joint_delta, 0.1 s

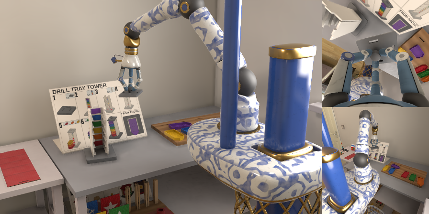R joints -24 32 -3 83 9 65 105, 534 219 277, -3 10 -99, 4 -99 -10, 18, tips 0 -16 145, 15 9 145, -15 9 145. Torso joints 585. Base. Camera -951 909 688, 83 -47 -29, -50 -87 -2

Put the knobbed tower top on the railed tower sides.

R467529531455496515469501t500527483i467480472m534479472 B500500500
